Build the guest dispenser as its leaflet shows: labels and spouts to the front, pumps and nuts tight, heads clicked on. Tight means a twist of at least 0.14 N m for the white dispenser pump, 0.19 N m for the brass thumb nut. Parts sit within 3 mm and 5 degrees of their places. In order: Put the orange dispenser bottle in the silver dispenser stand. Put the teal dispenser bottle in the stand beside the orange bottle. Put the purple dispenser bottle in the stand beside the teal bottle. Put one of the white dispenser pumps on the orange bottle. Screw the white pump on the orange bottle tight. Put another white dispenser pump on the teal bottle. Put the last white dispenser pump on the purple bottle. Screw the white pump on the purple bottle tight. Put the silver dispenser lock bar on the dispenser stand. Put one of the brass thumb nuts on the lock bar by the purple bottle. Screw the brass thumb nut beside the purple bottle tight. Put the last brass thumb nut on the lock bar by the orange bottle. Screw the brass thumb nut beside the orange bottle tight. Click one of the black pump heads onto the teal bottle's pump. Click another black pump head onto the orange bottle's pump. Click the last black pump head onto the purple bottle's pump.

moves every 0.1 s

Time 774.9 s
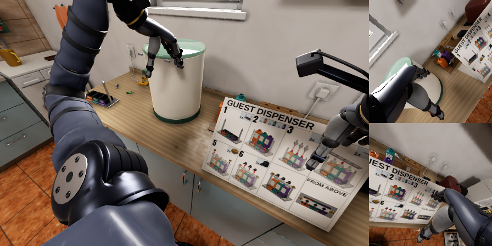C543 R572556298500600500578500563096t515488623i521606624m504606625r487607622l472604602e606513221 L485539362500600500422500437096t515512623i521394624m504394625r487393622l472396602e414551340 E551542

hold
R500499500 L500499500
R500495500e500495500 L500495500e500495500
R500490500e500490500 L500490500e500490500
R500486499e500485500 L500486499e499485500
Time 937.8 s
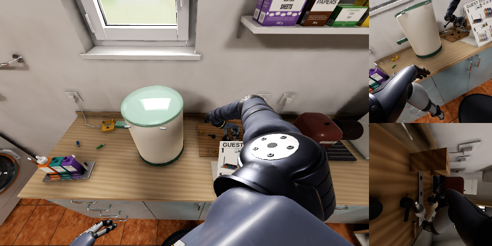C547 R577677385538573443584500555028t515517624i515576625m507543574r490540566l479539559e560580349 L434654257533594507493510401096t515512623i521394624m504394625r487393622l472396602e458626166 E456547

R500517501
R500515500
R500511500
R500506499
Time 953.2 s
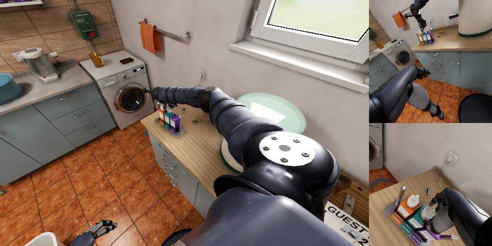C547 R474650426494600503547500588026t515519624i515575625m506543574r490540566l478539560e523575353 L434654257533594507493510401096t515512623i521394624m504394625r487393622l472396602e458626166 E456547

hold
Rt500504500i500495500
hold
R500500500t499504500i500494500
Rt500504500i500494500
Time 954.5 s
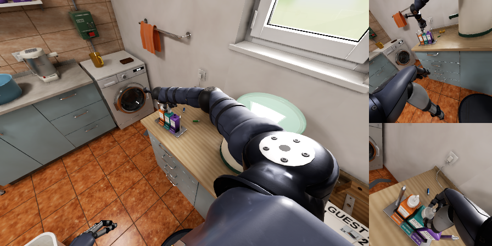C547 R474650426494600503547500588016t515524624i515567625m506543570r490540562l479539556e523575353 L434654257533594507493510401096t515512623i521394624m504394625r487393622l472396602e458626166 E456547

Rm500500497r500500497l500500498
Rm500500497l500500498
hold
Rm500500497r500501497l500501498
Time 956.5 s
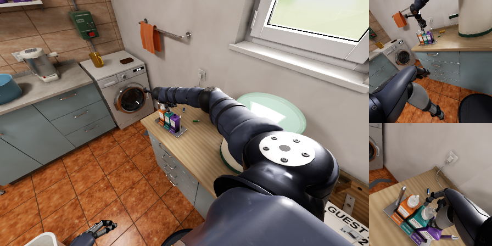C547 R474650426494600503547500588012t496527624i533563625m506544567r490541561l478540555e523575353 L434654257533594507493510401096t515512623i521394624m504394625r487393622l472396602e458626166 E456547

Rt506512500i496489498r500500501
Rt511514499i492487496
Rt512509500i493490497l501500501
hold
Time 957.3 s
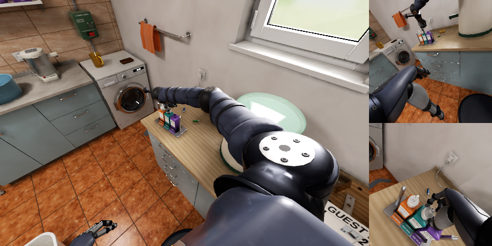C547 R474650426494600503547500588012t504527625i526563625m506544569r490541562l479540556e523575353 L434654257533594507493510401096t515512623i521394624m504394625r487393622l472396602e458626166 E456547

R500500500t513513496i492489495
Rt512514496i494488496
hold
Rt502500499i497502500
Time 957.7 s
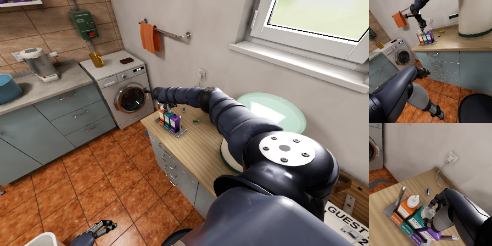C547 R474650426494600503547500588016t515524625i516566625m506544569r490541562l479540556e523575353 L434654257533594507493510401096t515512623i521394624m504394625r487393622l472396602e458626166 E456547

Rt500497499i498504500
Rt500496499i499505500
Rt496498500i504503500
R500500500t489501500i510500500
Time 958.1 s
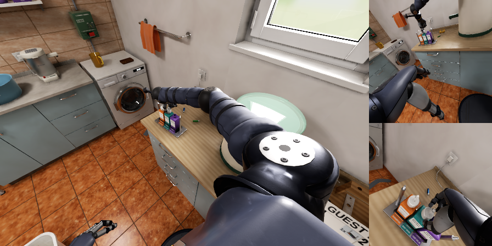C547 R474650426494600503547500588023t513520624i517571625m506544569r490541562l479540556e523575353 L434654257533594507493510401096t515512623i521394624m504394625r487393622l472396602e458626166 E456547

Rt484505500i516495500
Rt485508500i515492500
Rt492509500i507491499
Rt502511500i498489498
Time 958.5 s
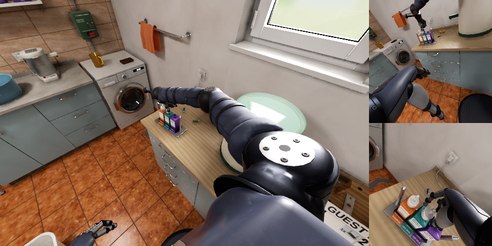C547 R474650426494600503547500588009t496529624i533562625m506544569r490541562l479540556e523575353 L434654257533594507493510401096t515512623i521394624m504394625r487393622l472396602e458626166 E456547

Rt510514499i493487497
Rt511513499i493488497
Rt512508500i493491497
Rt512507499
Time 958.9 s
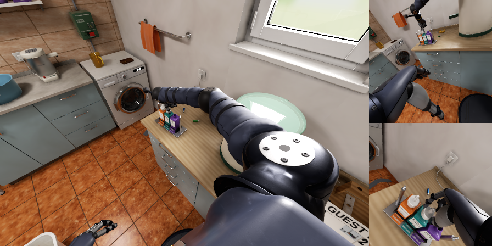C547 R474650426494600503547500588007t500531624i530560625m506544569r490541562l479540556e523575353 L434654257533594507493510401096t515512623i521394624m504394625r487393622l472396602e458626166 E456547

Rt513508499i493491496
Rt513509498i492491496
Rt514511497i492491496
Rt514512496i492490495
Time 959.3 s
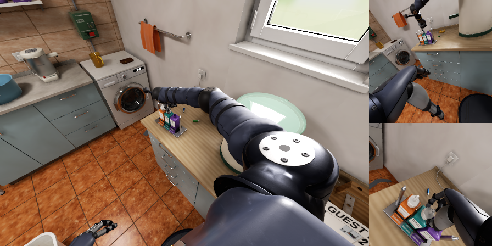C547 R474650426494600503547500588013t505526625i524564625m506544569r490541562l479540556e523575353 L434654257533594507493510401096t515512623i521394624m504394625r487393622l472396602e458626166 E456547

Rt513514496i494489496
Rt511515496i496488496
hold
Rt501499499i497503500
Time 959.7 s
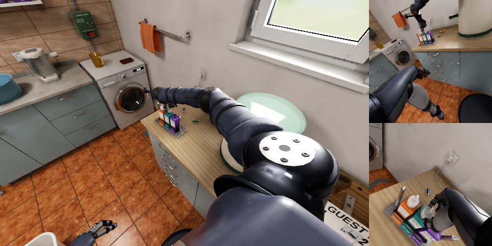C547 R474650426494600503547500588017t516524625i516566625m506544569r490541562l479540556e523575353 L434654257533594507493510401096t515512623i521394624m504394625r487393622l472396602e458626166 E456547

Rt499496499i498506500
Rt497496499i501505500
R500500500t492499500i508501500
Rt485503500i514496500
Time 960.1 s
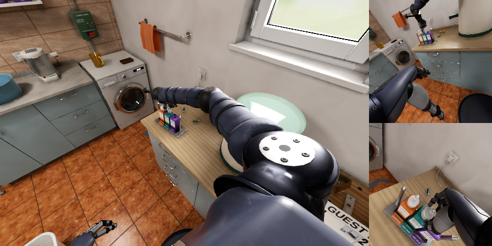C547 R474650426494600503547500588022t510520624i520571625m506544569r490541562l479540556e523575353 L434654257533594507493510401096t515512623i521394624m504394625r487393622l472396602e458626166 E456547

Rt484508500i516492500
Rt489509500i510492500
Rt498510500i502491499
Rt507513500i495488498
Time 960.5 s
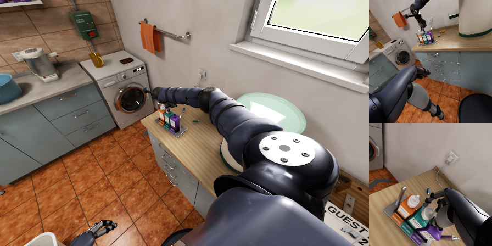C547 R474650426494600503547500588009t497529624i533562625m506544569r490541562l479540556e523575353 L434654257533594507493510401096t515512623i521394624m504394625r487393622l472396602e458626166 E456547

Rt511514499i492486496
Rt512508500i493490497
Rt512508499
Rt513508499i493491496
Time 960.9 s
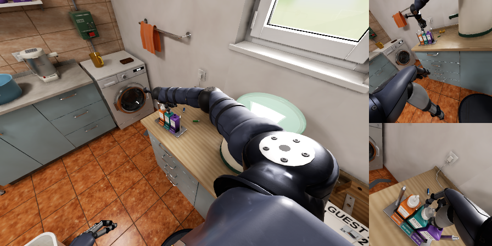C547 R474650426494600503547500588007t500530625i530560625m506544569r490541562l479540556e523575353 L434654257533594507493510401096t515512623i521394624m504394625r487393622l472396602e458626166 E456547

Rt513509498i493491496
Rt513510497i492491495
Rt514512497i492490496
Rt513513496i493489496
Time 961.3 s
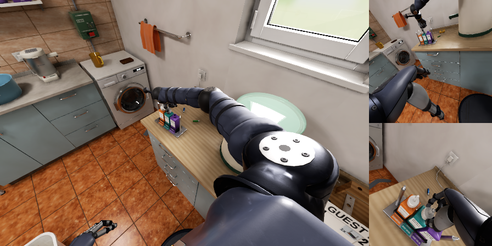C547 R474650426494600503547500588014t507525625i523564625m506544569r490541562l479540556e523575353 L434654257533594507493510401096t515512623i521394624m504394625r487393622l472396602e458626166 E456547

Rt511515496i494488496
Rt509516496
Rt502500499i496502500
Rt500497499i498505500
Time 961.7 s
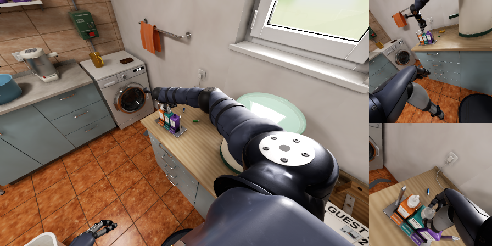C547 R474650426494600503547500588018t515522625i515567625m506544569r490541562l479540556e523575353 L434654257533594507493510401096t515512623i521394624m504394625r487393622l472396602e458626166 E456547

Rt499497499i500505500
Rt495498500i505503500
R500500500t488501500i512499500
Rt483506500i516494500
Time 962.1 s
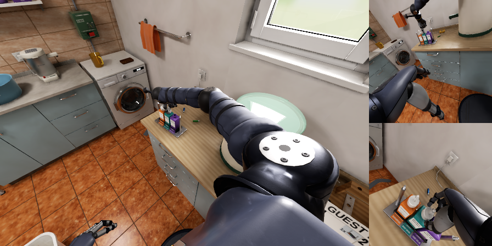C547 R474650426494600503547500588021t506521624i524570625m506544569r490541562l479540556e523575353 L434654257533594507493510401096t515512623i521394624m504394625r487393622l472396602e458626166 E456547

Rt485509500i513492500
Rt494510500i505491499
Rt504512500i497489498
Rt511514499i493487497
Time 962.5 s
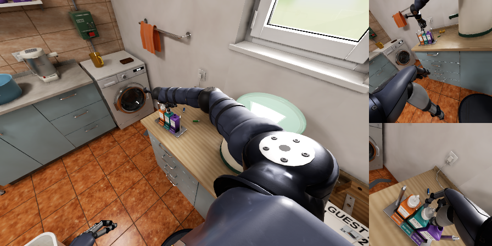C547 R474650426494600503547500588005t498532624i531559625m506544569r490541562l479540556e523575353 L434654257533594507493510401096t515512623i521394624m504394625r487393622l472396602e458626166 E456547

Rt513509500i493490497
hold
Rt512507499i493490496
Rt512509498i493490496
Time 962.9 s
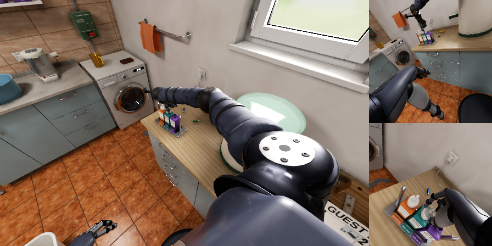C547 R474650426494600503547500588008t501529625i529561625m506544569r490541562l479540556e523575353 L434654257533594507493510401096t515512623i521394624m504394625r487393622l472396602e458626166 E456547

Rt513510497i492491495
Rt513511497i492490496
Rt514512497i493490496
Rt513514496i495489496
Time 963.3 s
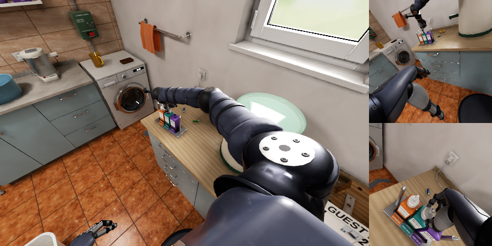C547 R474650426494600503547500588016t510524625i520565625m506544569r490541562l479540556e523575353 L434654257533594507493510401096t515512623i521394624m504394625r487393622l472396602e458626166 E456547

Ri496488496
Rt504501499i496502500
Rt501498499i497504500
Rt500496499i499505500
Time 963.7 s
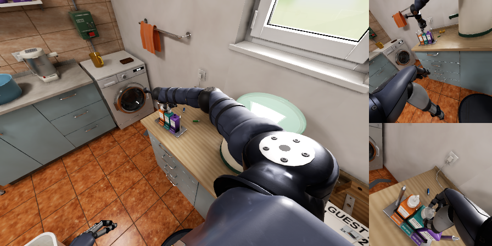C547 R474650426494600503547500588019t515522624i515568625m506544569r490541562l479540556e523575353 L434654257533594507493510401096t515512623i521394624m504394625r487393622l472396602e458626166 E456547

R500500499t498497500i503503500
Rt491500500i509500500
Rt485505500i515496500
Rt483509500i515492500
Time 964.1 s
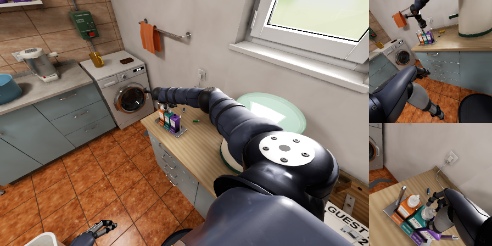C547 R474650426494600503547500588019t503523624i527568625m506544569r490541562l479540556e523575353 L434654257533594507493510401096t515512623i521394624m504394625r487393622l472396602e458626166 E456547

Rt490509500i509492500
Rt500511500i500490499
Rt509513499i493487497
Rt511513499i492487496
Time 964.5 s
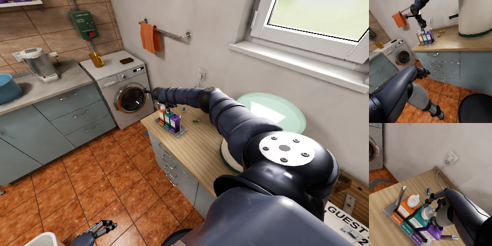C547 R474650426494600503547500588005t498532624i531560625m506544569r490541562l479540556e523575353 L434654257533594507493510401096t515512623i521394624m504394625r487393622l472396602e458626166 E456547

Rt512508500i493490497
Rt513507499
Rt513507499i493491496
Rt513509498i492490495
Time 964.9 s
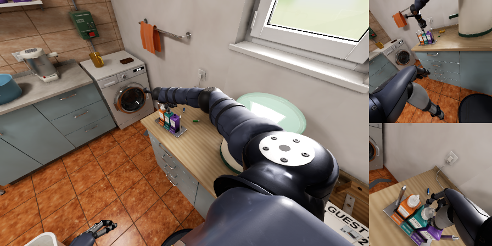C547 R474650426494600503547500588010t502528625i528562625m506544569r490541562l479540556e523575353 L434654257533594507493510401096t515512623i521394624m504394625r487393622l472396602e458626166 E456547

Rt513511497i492490495
Rt514512497i493490496
Rt513514496i494489496
Rt511515496i495488496
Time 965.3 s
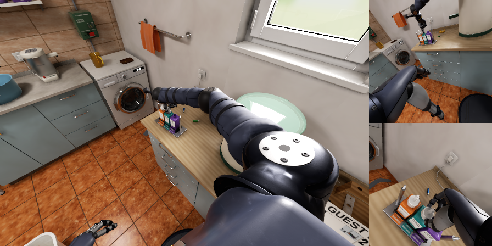C547 R474650426494600503547500588016t512524625i518566625m506544569r490541562l479540556e523575353 L434654257533594507493510401096t515512623i521394624m504394625r487393622l472396602e458626166 E456547

hold
Rt502499499i498502500
Rt499496499i499505500
Rt498496499i501505500
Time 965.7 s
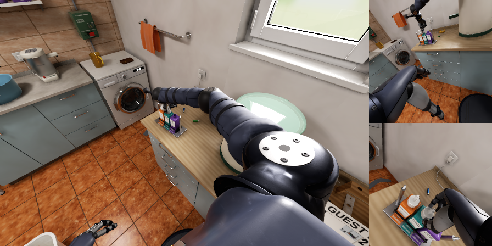C547 R474650426494600503547500588021t515521624i515569625m506544569r490541562l479540556e523575353 L434654257533594507493510401096t515512623i521394624m504394625r487393622l472396602e458626166 E456547

Rt493498500i506503500
R500500500t487503500i513498500
Rt483507500i516493500
Rt487509500i512491500
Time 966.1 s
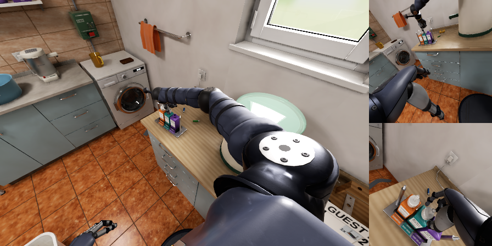C547 R474650426494600503547500588016t499524624i531566625m506544569r490541562l479540556e523575353 L434654257533594507493510401096t515512623i521394624m504394625r487393622l472396602e458626166 E456547

Rt496510500i504491499
Rt506512500i496488498
Rt511514499i492486496
R500500500t512508500i493490497
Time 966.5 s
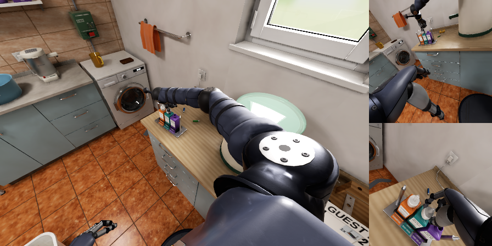C547 R474650426494600503547500588004t499532624i532559625m506544569r490541562l479540556e523575353 L434654257533594507493510401096t515512623i521394624m504394625r487393622l472396602e458626166 E456547

Ri493491497
Rt512508499i492491496
Rt512509498i492491496
Rt513510497i492491495
